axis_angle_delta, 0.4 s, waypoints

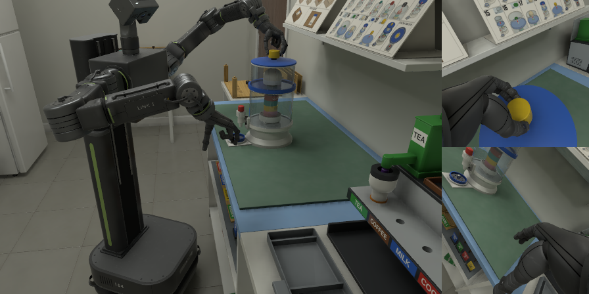R 501 -262 192, 0 1 -100, 67 74 0, 81, tips 13 -7 104, 20 86 105, 5 86 105, -9 34 55, -18 33 50. L 542 223 371, 10 -41 -90, -95 -30 3, 35, tips 12 -15 104, 20 -63 105, 5 -64 105, -9 -36 47, -18 -35 43. Base. Camera 814 -1079 603, -32 84 -43, 94 35 -1

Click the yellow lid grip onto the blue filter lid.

right position: 0.0 0.0 0.0; gripper: 8.0; thumb: 0.0 0.0 0.0; index: 0.0 -0.1 0.0; ring: 0.0 0.0 0.0; little: 0.1 0.0 -0.1
left position: 0.0 0.0 -0.8; gripper: 2.1; thumb: 0.2 -1.7 -0.4; index: -0.2 0.8 -0.2; middle: 0.1 0.9 -0.2; ring: 0.0 0.0 0.0; little: 0.0 0.0 0.0
